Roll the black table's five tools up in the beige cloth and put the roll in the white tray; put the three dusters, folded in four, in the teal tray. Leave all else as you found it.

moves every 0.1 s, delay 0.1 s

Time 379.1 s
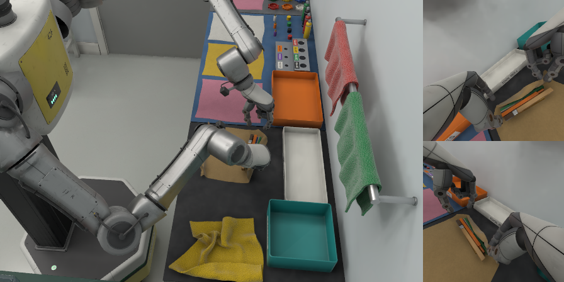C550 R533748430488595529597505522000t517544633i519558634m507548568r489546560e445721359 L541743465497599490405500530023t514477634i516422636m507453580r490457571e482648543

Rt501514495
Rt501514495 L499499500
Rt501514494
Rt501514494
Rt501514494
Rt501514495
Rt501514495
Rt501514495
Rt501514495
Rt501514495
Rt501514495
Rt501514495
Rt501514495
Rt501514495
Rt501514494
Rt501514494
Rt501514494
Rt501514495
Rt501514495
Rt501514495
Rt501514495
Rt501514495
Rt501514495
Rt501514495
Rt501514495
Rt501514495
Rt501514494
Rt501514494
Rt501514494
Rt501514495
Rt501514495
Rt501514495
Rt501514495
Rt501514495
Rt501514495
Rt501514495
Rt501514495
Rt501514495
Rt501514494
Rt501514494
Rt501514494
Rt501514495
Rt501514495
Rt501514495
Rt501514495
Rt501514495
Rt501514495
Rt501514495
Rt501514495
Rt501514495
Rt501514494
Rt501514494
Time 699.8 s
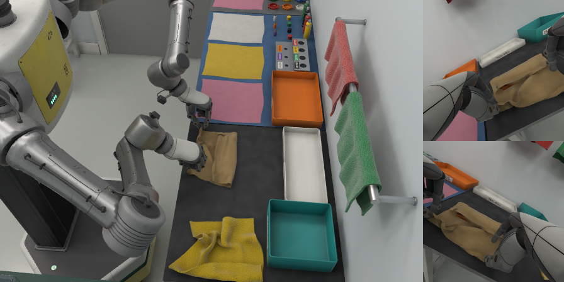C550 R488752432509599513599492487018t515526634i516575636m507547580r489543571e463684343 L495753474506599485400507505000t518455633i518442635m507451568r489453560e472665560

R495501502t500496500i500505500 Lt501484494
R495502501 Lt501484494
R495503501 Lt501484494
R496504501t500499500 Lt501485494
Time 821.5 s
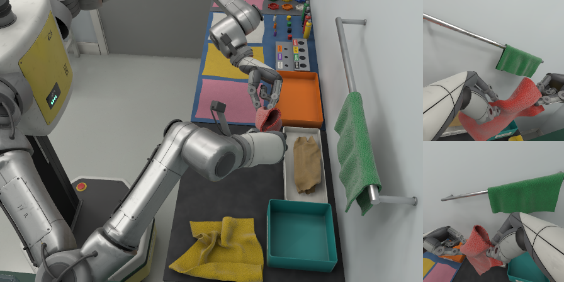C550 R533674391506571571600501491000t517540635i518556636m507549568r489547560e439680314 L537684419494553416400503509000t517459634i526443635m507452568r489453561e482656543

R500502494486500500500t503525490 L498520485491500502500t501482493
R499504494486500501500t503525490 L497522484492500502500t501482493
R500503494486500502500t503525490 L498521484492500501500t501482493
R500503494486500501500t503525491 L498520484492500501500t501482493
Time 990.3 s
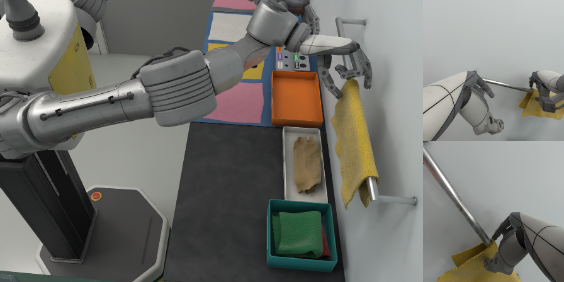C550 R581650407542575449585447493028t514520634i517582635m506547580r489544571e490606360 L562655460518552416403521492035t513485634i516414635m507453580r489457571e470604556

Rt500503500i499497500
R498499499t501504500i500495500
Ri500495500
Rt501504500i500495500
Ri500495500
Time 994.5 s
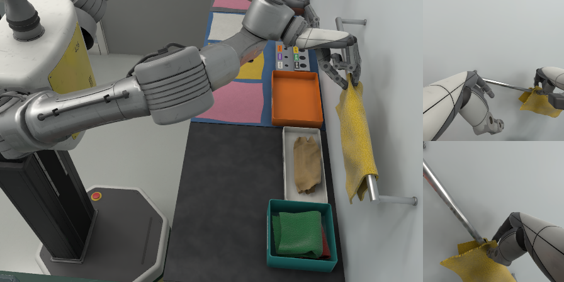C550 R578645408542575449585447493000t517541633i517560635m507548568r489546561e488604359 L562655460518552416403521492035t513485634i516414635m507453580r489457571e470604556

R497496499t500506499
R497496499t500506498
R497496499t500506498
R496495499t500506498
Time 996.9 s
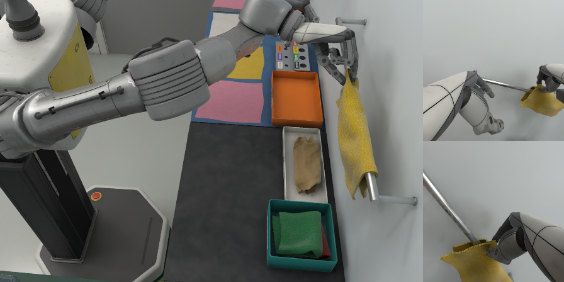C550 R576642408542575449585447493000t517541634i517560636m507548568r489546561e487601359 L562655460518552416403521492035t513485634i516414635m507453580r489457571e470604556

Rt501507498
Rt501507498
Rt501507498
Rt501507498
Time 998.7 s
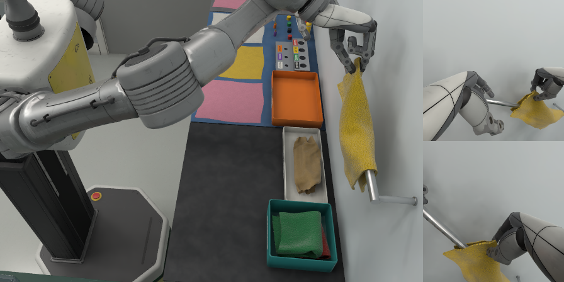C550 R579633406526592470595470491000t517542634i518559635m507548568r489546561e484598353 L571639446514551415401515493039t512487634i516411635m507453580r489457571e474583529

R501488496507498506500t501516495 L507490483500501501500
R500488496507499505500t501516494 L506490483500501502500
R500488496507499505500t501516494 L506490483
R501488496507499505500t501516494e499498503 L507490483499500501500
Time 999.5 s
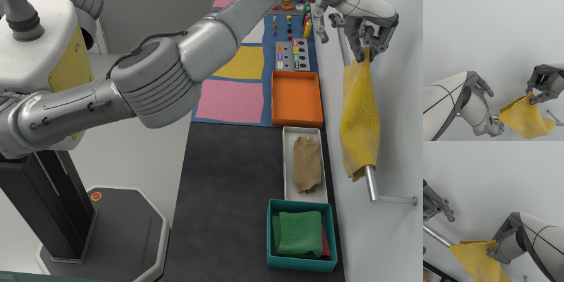C550 R580624404511599489599488491000t517542634i518559635m507548568r489546561e483597353 L578632432509549414401509494041t512488634i516409635m507453580r489457571e477577508

R499494498503499502500t501516494 L502495492
R499496499502500501500t501516494 L500497496
Rt501516494
Rt501516494
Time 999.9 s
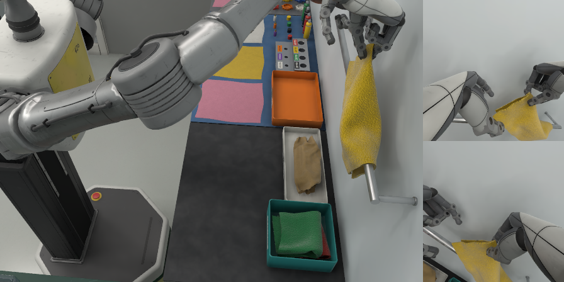C550 R581622403509599494599491491000t517542634i518559635m507548568r489546561e483597353 L580631429509550414401509495041t512488634i516409635m507453580r489457571e477576504

Rt501516494 L499499501
Rt501516494
Rt501516494
Rt501516494
R498499501t501516494
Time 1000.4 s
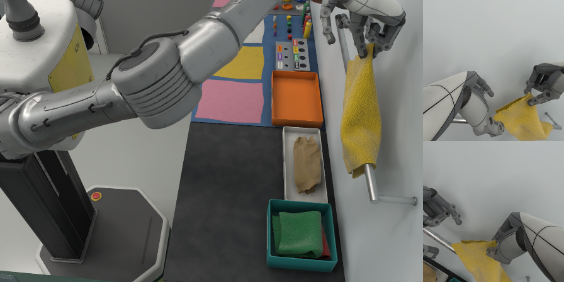C550 R581622403509599494599491491000t517542634i518559635m507548568r489546561e483597353 L580631429509550414401509495041t512488634i516409635m507453580r489457571e477576504

Rt501516494 L498499501
Rt501516494
R498499500500500501500t501516494
Rt501516494
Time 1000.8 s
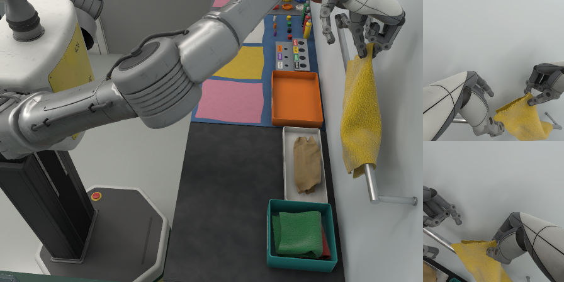C550 R581622404508600494599491491000t517542634i518559635m507548568r489546561e483597353 L580631429509550414401509494041t512488634i516409635m507453580r489457571e477576505

Rt501516494
Rt501516494
Rt501516494
Rt501516494
Rt501516494
Rt501516494
Rt501516494
Rt501516494 Li500501500
Rt501516494 L499500499t501497500i500504500
Rt501516494 L500500499500501500500t500498500
Rt501516494 L501502497501502501500t500502500i500501500
Rt501516494 L503503495501503501500t500499500i500501500
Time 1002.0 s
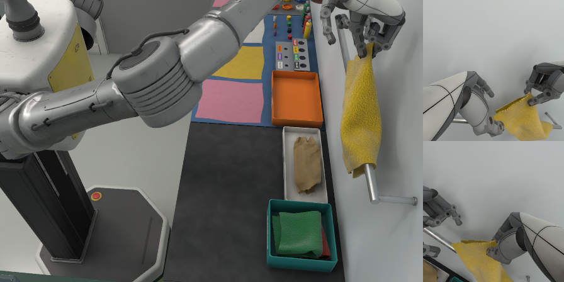C550 R581622404508600494599492491000t517542634i518559635m507548568r489546561e483597353 L580631429508550414400509495038t512487634i516413635m507453580r489457571e478577503

Rt501516494 L504504493501504500500t500499500i500503500
Rt501516494 L505505493501504500500t500491499i500510499m500500498r500500498
Rt501516494 L505505492501504501500t500501500i499500500m500500501r500500501
Rt501516494 L504505492501504501500t500499500i500498500r500500501
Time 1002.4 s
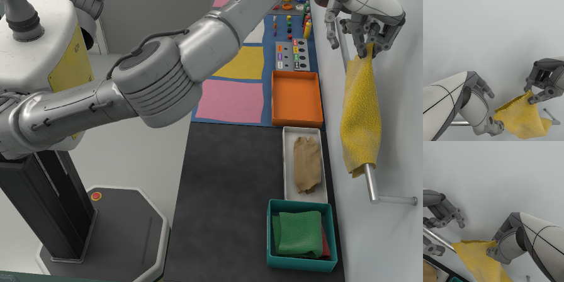C550 R581622404508600494599492491000t517542634i518559635m507548568r489546561e483597353 L582633426503551414400507501031t513483634i516419635m507453579r489457570e481580499

Rt501516494 L502506490501503500500i500499500r500500501
Rt501516494 L501506489t500494500i501507500m500500499r500500499
Rt501516494 L500507487t500499500i500501500m499500500r500499500
Rt501516494 L499507486500500500500t500499500i500500501r500500501
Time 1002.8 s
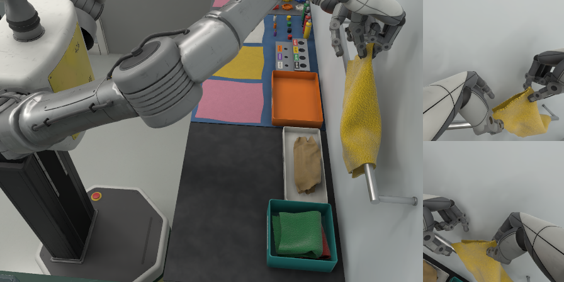C550 R581622404508600494599492491000t517542634i518559635m507548568r489546561e483597353 L584636422499553415400507505030t513482634i516419635m507453580r489457571e484582495

Rt501516494 L498507487i500497500m500500501r500500501
Rt501516494 L498506488t500499500
Rt501516494 L498505492i500499500
Rt501516494 L498502496
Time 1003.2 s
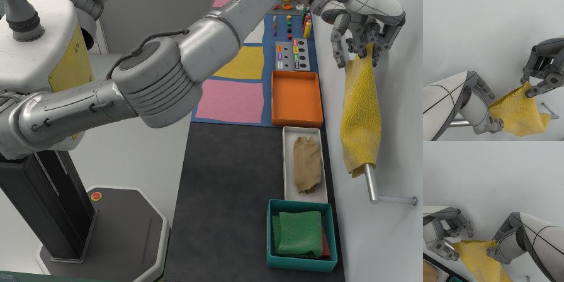C550 R581622404508600494599492491000t517542634i518559635m507548568r489546561e483597353 L584640416499553415400507505031t513482634i516417635m507453581r489457572e485584493

Rt501516494 L498500499
Rt501516494 L499499500
Rt501516494
Rt501516494
Rt501516494
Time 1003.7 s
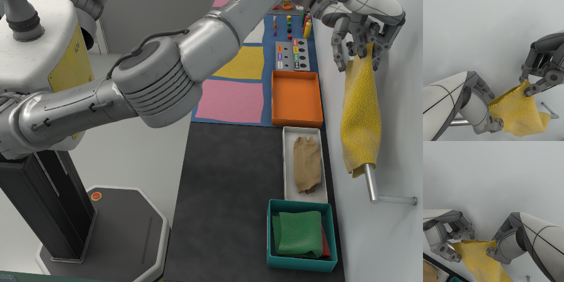C550 R581622404508600494599492491000t517542634i518559635m507548568r489546561e483597353 L584640415499553415400507505031t513482634i516416636m507453581r489457572e486584493

Rt501516494 Lt500499500i500501500
Rt501516494 Lt501496500i500505500
Rt501516494 Lt501495500i500505500
Rt501516494 Li500506500
Rt501516494 Lt501496500i500506500
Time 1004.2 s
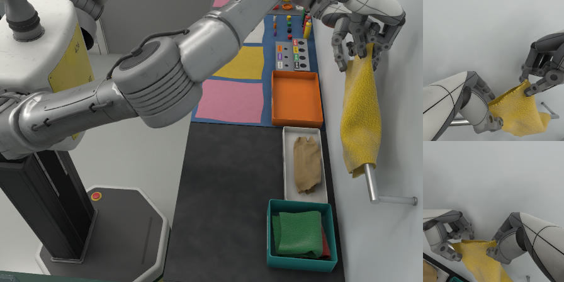C550 R581622404508600494599492491000t517542634i518559635m507548568r489546561e483597353 L584640415499553415400507505025t514478634i516420636m507453581r489457572e486584493

Rt501516494 Lt501497500i500506500
Rt501516494 Lt501497500i500506500
Rt501516494 Lt501496500i500506500
Rt501516494 Li500506500
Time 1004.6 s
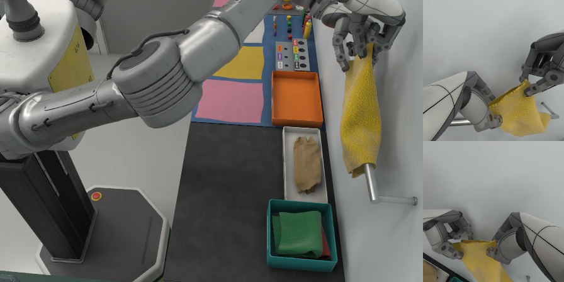C550 R581622404508600494599492491000t517542634i518559635m507548568r489546561e483597353 L584640415499553415400507505018t514475634i517427636m507453581r489457572e486584493

Rt501516494 Lt501496500i500506500
Rt501516494 Lt500496500i500506500
Rt501516494 Lt501496500i501506500
Rt501516494 Lt501496500i501506500
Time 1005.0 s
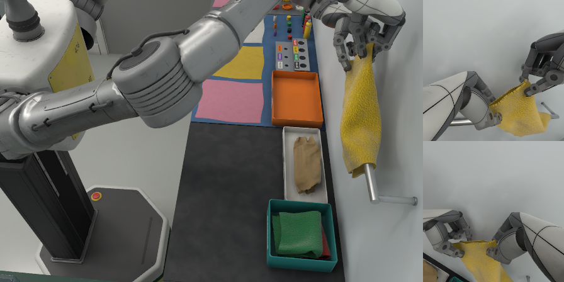C550 R581622404508600494599492491000t517542634i518559635m507548568r489546561e483597353 L584640415499553415400507505010t515470634i517435636m507453581r489457572e486584493

Rt501516494 Lt501496500i501506500
Rt501516494 Lt500496500i500506500
Rt501516494 Lt501496500i501506499
Rt501516494 Lt501496500i501507498
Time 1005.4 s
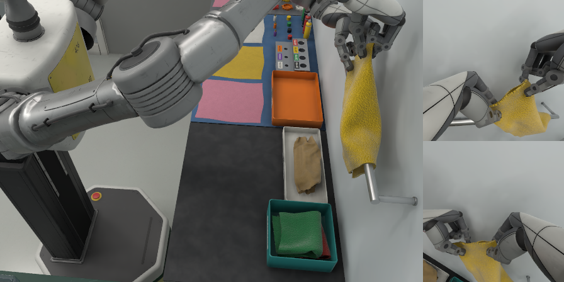C550 R581622404508600494599492491000t517542634i518559635m507548568r489546561e483597353 L584640415499553415400507505002t516465634i518441636m507453581r489457572e486584493

Rt501516494 Lt501495500i501506498
Rt501516494 Lt501495500
Rt501516494 Lt501494500
Rt501516494 Lt501493500
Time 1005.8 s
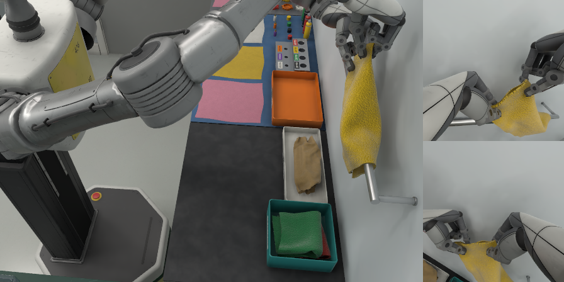C550 R581622404508600494599492491000t517542634i518559635m507548568r489546561e483597353 L584640415499553415400507505000t516463635i518443636m507453581r489457572e486584493

Rt501516494 Lt501493498i501506498m500500499r500500499
Rt501516494 Lt501486495i502514495m500500497r500500497
Rt501516494 Lt502479492i503521492m500500496
Rt501516494 Lt502479493r500500497
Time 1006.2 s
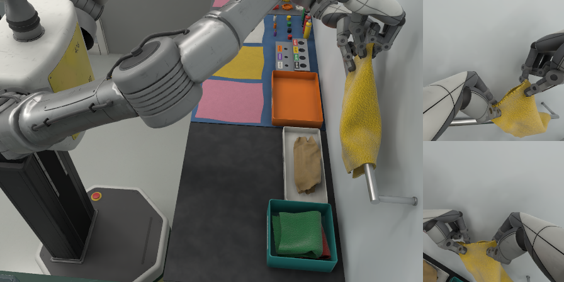C550 R581622404508600494599492491000t517542634i518559635m507548568r489546561e483597353 L584640415499553415400507505000t516462635i518444636m507453579r489456570e486584493

Rt501516494 Lt502479493m500500497r500500497
Rt501516494 Lt502480493i500519492m500500497r500500497
Rt501516494 Lt502480493m500500497r500500497
Rt501516494 Lt502480493m500500497r500500497
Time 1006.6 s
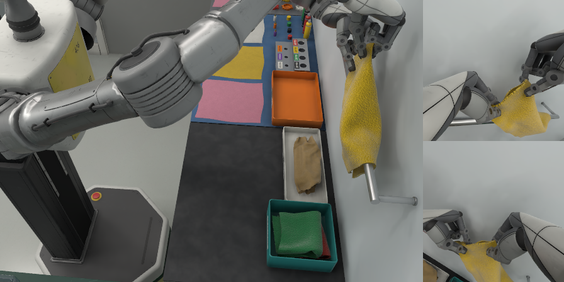C550 R581622404508600494599492491000t517542634i518559635m507548568r489546561e483597353 L584640415499553415400507505000t516461635i521444636m507453575r489456567e486584493

Rt501516494 Lt502479493m500500497r500499497
Rt501516494 Lt502479493m500500497r500499497
Rt501516494 Lt502479493m500500497r500499497
Rt501516494 Lt502479493m500500497r500499498
Rt501516494 Lt502479493m500499498
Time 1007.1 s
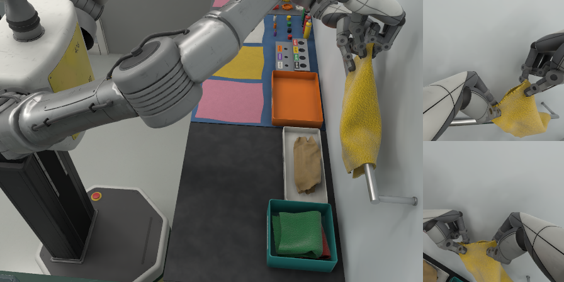C550 R581622404508600494599492491000t517542634i518559635m507548568r489546561e483597353 L584640415499553415400507505000t516462635i518445636m507453570r489455562e486584493

Rt501516494 Lt502479493m500499498r500498499e501502489
R497499500500500499500t501516494 L498498500501500499500t502479493m500498499
R496498499501499497500t501516494 L497497500502499498500t502479493m500499499e499499489
R495496498504496495500t501516494 L496493501503496495500t502479493e495494494
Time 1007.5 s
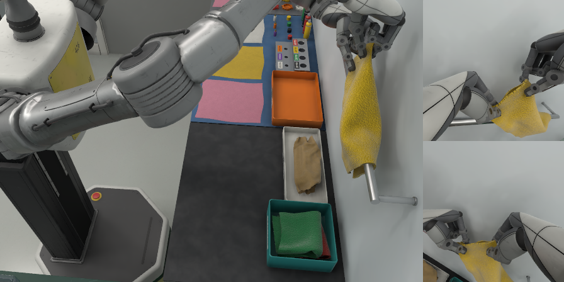C550 R581622404509599494599491491000t517542634i518559635m507548568r489546561e482597352 L584640415500553415400508505000t516462635i518445636m507451568r489453560e484583490

R494495497506494492500t501516494 L494490501506494492500t502479493e492491497
R492494495508493489500t501516494 L493487502508493489500t502479493e490489501
R491494495509492488500t501516494 L493486502508492488500t502479493
R491493495509491488500t501516494 L493486502509491487500t502479493
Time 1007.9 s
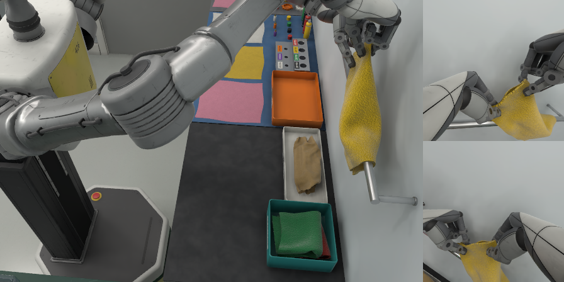C550 R579620403522597504598478499000t517542634i518559635m507548568r489546561e478599338 L583636417514560421402520498000t516462635i518445636m507451568r489453560e479577492

R492494496509491487500t501515494 L494487502509491487500t502479493
R493494496510491488500t501515494 L494486502509492488500t502479493
R493493495511491490500t501515494 L493485502510492490500t502479493
R494491492511492492500t501515494 L492482498511493492500t502480493
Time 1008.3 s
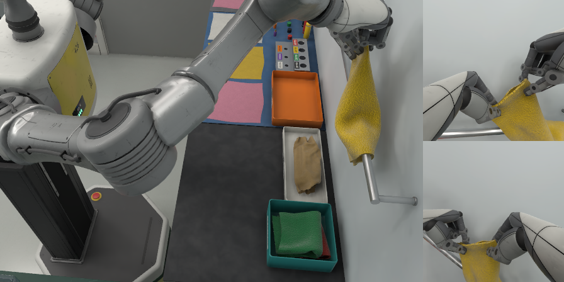C550 R577618401537591520592461507000t517542634i518559635m507548568r489546561e473606324 L581631418535565433408538489000t516462635i518444636m507451568r489453560e477575499

R494488489512493495500t501515494 L492480495512494495500t502480493e477480460
R496487489512494498500t501515494 L492479493512494498500t502480493e473480451
R498488490512495499500t501515495 L494476494511494499500t502480493e479486464
R499487490512495499500t501516495 L495475495511495499500t502480493e493496490
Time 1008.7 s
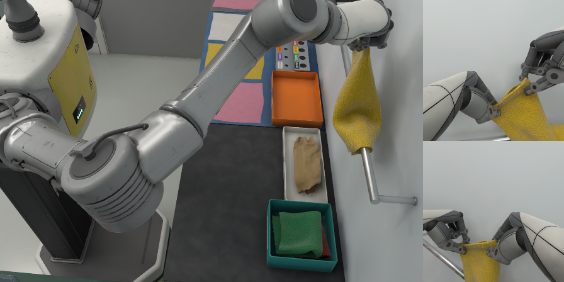C550 R575613398540583539588454508000t517542634i518559635m507548568r489546561e470610317 L579623416545573448412546488000t516462635i518444636m507451568r489453560e466567483

R499487491513494500500t501516495e494505490 L494477495512495500500t502480493e505503509
R499486492513494500500t501515494 L494477496512496500500t502480493e510506511
R497486491512495500500t501515494 L493477495512496500500t502480493e509506505
R496486489511496499500t501515494 L492477492511496500500t502480493e508506499
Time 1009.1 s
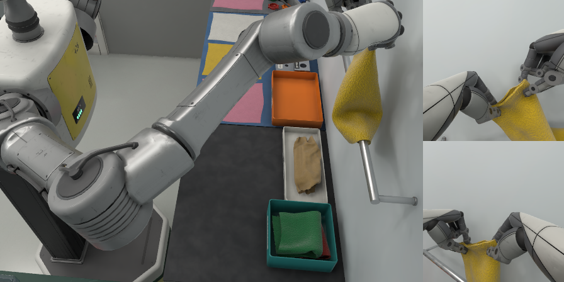C550 R575607394536574557588452506000t517542634i517559635m507548568r489546561e466612312 L578613414548580465413548490000t516462635i518444636m507451568r489453560e467567486

R495485489510497499500t501515494 L492477491510497499500t502480493e508506496
R494485490509498500500t501515494 L492477491509498499500t502480493e508506495
R494485492509498500500t501515494 L493478493508498500500t502480493e509507493
R494485494509498499500t501515494 L493478494508498500500t502480493e506506489
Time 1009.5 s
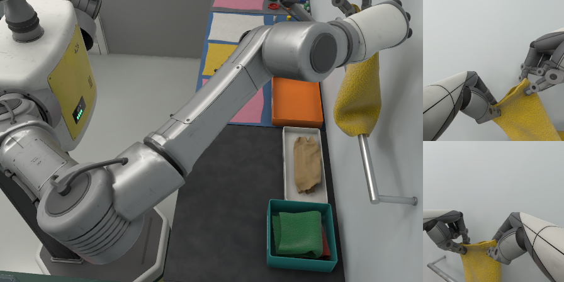C550 R573601389534565568587451503000t517542634i518559635m507548568r489546561e464613309 L575604410550584479414550494000t516462635i518445636m507451568r489453560e468569484

R495485493508498499500t501516494 L493478493509498499500t502480493e503504484
R493486492508498500500t501516495 L492479491508499499500t502480493e501502482
R491487492508498500500t501516495 L490480491508499499500t502480493
R487492493507499501500t501515494 L486485493507499500500t502480493
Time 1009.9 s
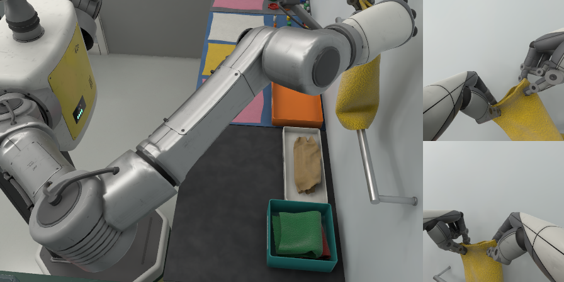C550 R571595386532556577587450499000t517542634i518559635m507548568r489546561e461615306 L573595407551586491414551498000t516462635i518445636m507451568r489453560e467569478

R482496495506500502500t501515494 L482491495506500501500t502480493
R477499496505501502500t501515494 L479496496504501502500t502480493
R475502497504501502500t501515494 L477498496504501503500t502480493
R474503497503501503500t501515494 L476499496504501503500t502480493
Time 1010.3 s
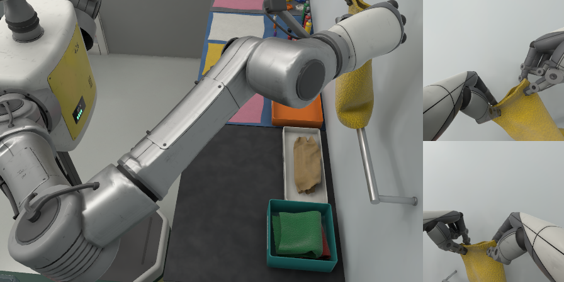C550 R564593383532549581588453494000t517542634i518559635m507548568r489546561e454616301 L565592405549587498413549502000t516462635i518445636m507451568r489453560e464566476

R474504496503501503500t501515494 L476501495504501503500t502479493
R475505496503501503500t501516495 L476502495503501503500t502479493
R477507496503500503500t501516495 L477504495503501503500t502480493
R479513496503500504500t501516495 L481510495503501504500t502480493
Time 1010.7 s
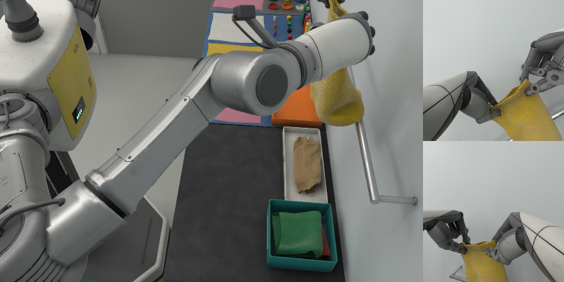C550 R553595381531547582590457491000t517542634i518559635m507548568r489546561e445617295 L555593402545589502411545506000t516461635i518444636m507451568r489453560e460564476

R483521495502501504500t501515494e482504490 L485519494502502504500t502480493
R486528493501501504500t501515494 L488527492501502504500t502479493
R488531493501501504500t501515494 L489530492501501504500t502479493
R488533492501501504500t501515494 L489532492501501504500t502479493
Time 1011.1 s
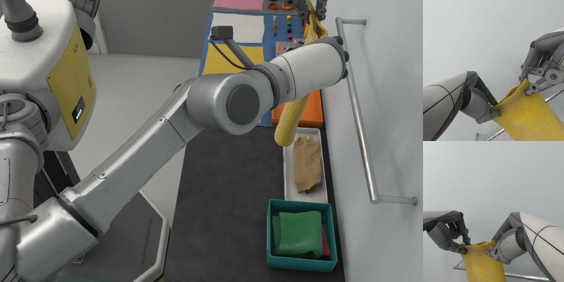C550 R547605378530546583592462488000t517542634i518559635m507548568r489546561e437620291 L549602399541591503409540509000t516461635i518445636m507451568r489453560e460564475

R488533492500500504500t501515494 L489532491501501504500t502479493e504505490
R488533493500500504500t501515494 L490531492500501504500t502479493e504506490
R488533493500501504500t501516495 L490531492500501504500t502479493e506506490
R489533493500501504500t501516495 L490532493501502504500t502479493e507507490
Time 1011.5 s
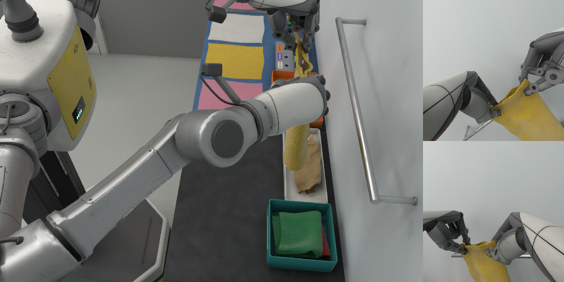C550 R542619373529547583593467486000t517542634i518559635m507548568r489546561e430624287 L545617394536593504407535511000t516461635i518444636m507451568r489453560e461565471

R489532493501501503500t501516495 L490532493501502504500t502479493
R491532494501501503500t501516494 L492532493500501503500t502479493
R493531495500500503500t501515494 L493531494500500503500t502479493
R494531496t501515494 L495530495500500502500t502479493
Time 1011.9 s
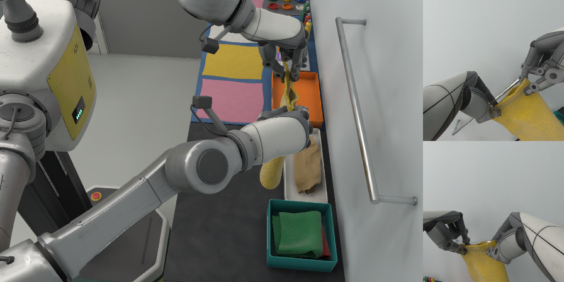C550 R538633370528547583595472484000t517542634i518559635m507548568r489546561e425629285 L542631391531595504406530513000t516461635i518444636m507451568r489453560e463568467

R495531496500500501500t501515494 L495530496500500502500t502479493
R495531496500500502500t501516494 L495530496500500502500t502479493
R495531496t501516494 L495530496t502479493
R496531496500499502500t501516494 L496530496500500501500t502479493e505510485
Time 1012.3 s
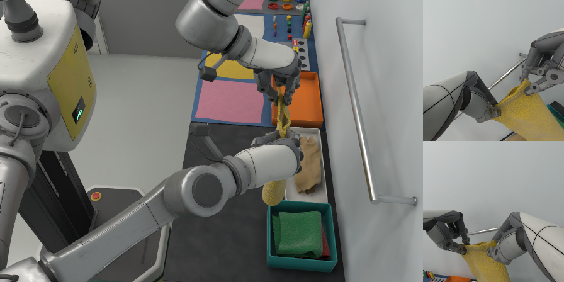C550 R537646367527548583595474484000t517542634i518559635m507548568r489546561e423636283 L540644388528596505405528513000t516461635i518444636m507451568r489453560e465571463

R496531496t501516494 L496529496500500502500t502479493e505510484
R495530496500500502500t501516494 L496530496t502479492
R495530497t501516494 L495530496500500502500t502479492
R496529497500500501500t501516494 L496528496t502479493
